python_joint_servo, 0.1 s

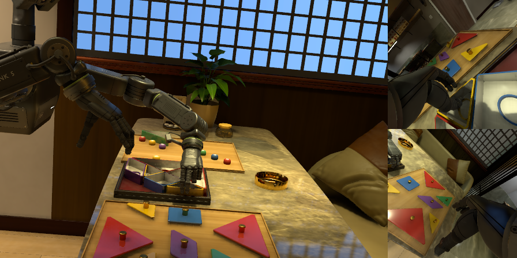R joints -64 73 93 125 88 -81 18, 365 -441 263, 0 0 -100, 100 0 0, 81, tips 13 -10 103, 18 89 104, 3 90 105, -11 90 102, -24 88 86. L joints 78 15 -93 67 116 -48 -55, 552 -66 44, 2 -11 -99, 3 99 -11, 25, tips 12 -20 105, 20 -58 105, 5 -58 105, -8 -34 55, -19 -34 49. Torso joints 622. Base. Camera 504 -1380 539, 4 97 -23, 99 -2 10
right.servo_j([-1.126, 1.271, 1.620, 2.173, 1.540, -1.419, 0.307])
right.gripper.move(0.081)
right.move_thumb(0.013, -0.010, 0.103)
right.move_index(0.018, 0.089, 0.104)
right.move_middle(0.003, 0.090, 0.105)
right.move_ring(-0.011, 0.090, 0.102)
right.move_little(-0.024, 0.088, 0.086)
left.servo_j([1.364, 0.259, -1.631, 1.164, 2.019, -0.839, -0.957])
left.gripper.move(0.025)
left.move_thumb(0.012, -0.020, 0.105)
left.move_index(0.020, -0.058, 0.105)
left.move_middle(0.005, -0.058, 0.105)
left.move_ring(-0.008, -0.034, 0.055)
left.move_little(-0.019, -0.034, 0.049)
torso.move(0.622)
base.move(0.000, 0.000, 0.000)

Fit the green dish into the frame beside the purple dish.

left.servo_j([1.412, 0.288, -1.635, 1.217, 2.030, -0.852, -0.914])
left.move_thumb(0.012, -0.021, 0.105)
left.move_little(-0.018, -0.034, 0.049)
